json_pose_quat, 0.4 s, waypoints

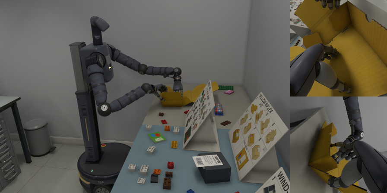R 524 -111 93, 63 26 -73, 2 94 35, 66, tips 15 2 124, 21 83 125, 4 83 125, -12 84 121, -28 85 109. L 624 31 16, 3 -2 -100, 4 100 -2, 92, tips 15 7 124, 21 -100 125, 4 -100 125, -13 -101 122, -27 -99 105. Base. Camera 549 -1775 726, -9 93 -36, 100 8 -5
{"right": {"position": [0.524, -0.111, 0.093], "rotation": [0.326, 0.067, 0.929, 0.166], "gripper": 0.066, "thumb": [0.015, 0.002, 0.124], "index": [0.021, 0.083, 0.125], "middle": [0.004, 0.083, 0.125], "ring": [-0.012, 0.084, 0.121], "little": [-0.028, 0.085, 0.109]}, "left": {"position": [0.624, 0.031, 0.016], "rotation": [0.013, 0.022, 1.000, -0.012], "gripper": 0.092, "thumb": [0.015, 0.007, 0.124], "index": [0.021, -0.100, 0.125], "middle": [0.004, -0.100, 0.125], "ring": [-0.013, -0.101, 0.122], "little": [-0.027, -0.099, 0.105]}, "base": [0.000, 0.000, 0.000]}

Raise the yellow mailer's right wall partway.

{"right": {"position": [0.528, -0.065, 0.098], "rotation": [0.331, 0.051, 0.938, 0.085], "gripper": 0.023, "thumb": [0.018, 0.040, 0.119], "index": [0.021, 0.066, 0.123], "middle": [0.004, 0.075, 0.124], "ring": [-0.012, 0.078, 0.121], "little": [-0.028, 0.080, 0.109]}, "left": {"position": [0.624, 0.033, -0.015], "rotation": [0.000, 0.020, 1.000, -0.002], "gripper": 0.077, "thumb": [0.014, -0.008, 0.126], "middle": [0.000, -0.109, 0.126], "little": [-0.028, -0.101, 0.105]}}
